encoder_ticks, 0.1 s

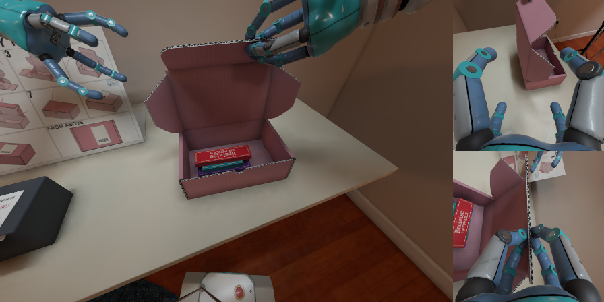R joints 41 44 -45 120 59 -42 79, 452 -60 252, 36 84 -41, 93 -30 22, 0, tips 0 -6 122, 8 0 122, 0 8 123, -7 0 122. L joints 25 45 -10 95 -71 81 -107, 457 195 233, 1 -89 -46, -67 -35 65, 108, tips 0 61 123, 61 0 123, 0 -61 123, -61 0 123. Torso joints 513. Base. Head 2 46. Camera 166 -29 312, 69 5 -72, 4 -100 -3
2516,2544,1538,3416,2722,1568,2945,0,0,-6,122,8,0,122,0,8,123,-7,0,122,2335,2558,1930,3125,1239,2974,831,108,0,61,123,61,0,123,0,-61,123,-61,0,123,513,0,0,2048,2073,2569

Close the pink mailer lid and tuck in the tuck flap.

2495,2535,1540,3418,2691,1581,2922,1,0,20,103,-26,0,91,0,-27,91,27,0,88,2336,2558,1930,3123,1239,2975,830,109,0,61,123,61,0,123,0,-61,123,-61,0,123,513,0,0,2048,2073,2569
